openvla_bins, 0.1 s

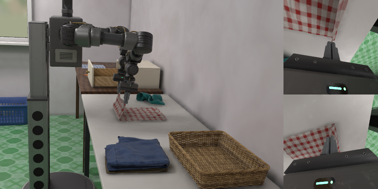R -99 44 2016, -18 96 21, -96 -12 -25, 2. L -157 -20 2255, -18 96 22, -96 -12 -25, 2. Base. Camera 666, 6 -97 -24

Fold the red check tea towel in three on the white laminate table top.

133 132 130 127 127 129 8 133 132 130 127 127 131 8 128 128 128
